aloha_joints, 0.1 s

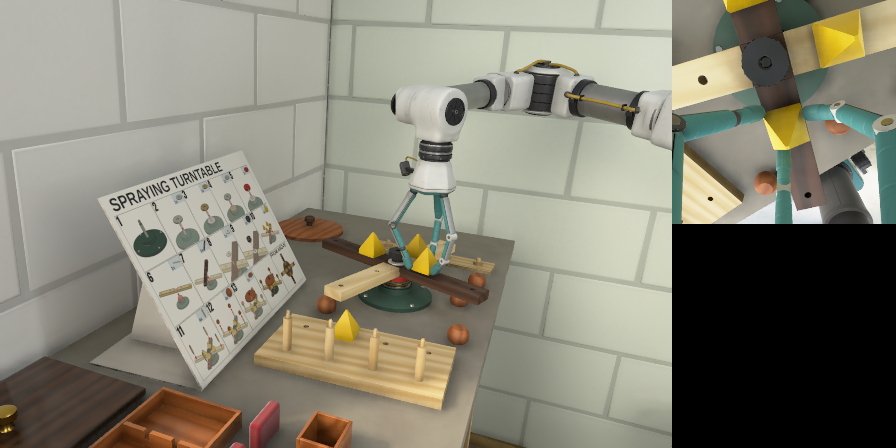R joints 104 41 -100 101 -84 85 35, 511 -114 890, -1 0 -100, -92 -40 1, 41, tips 0 -28 199, 23 13 199, -23 13 199. Torso joints 287. Base. Camera 324 855 1270, 34 -89 -30, -93 -37 5
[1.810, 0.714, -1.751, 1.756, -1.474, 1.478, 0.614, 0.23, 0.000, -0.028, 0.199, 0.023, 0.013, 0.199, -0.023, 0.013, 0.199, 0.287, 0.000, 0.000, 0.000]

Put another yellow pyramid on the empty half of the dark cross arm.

[1.805, 0.715, -1.753, 1.758, -1.479, 1.472, 0.616, 0.15, 0.000, -0.019, 0.197, 0.014, 0.006, 0.196, -0.014, 0.006, 0.196, 0.287, 0.000, 0.000, 0.000]
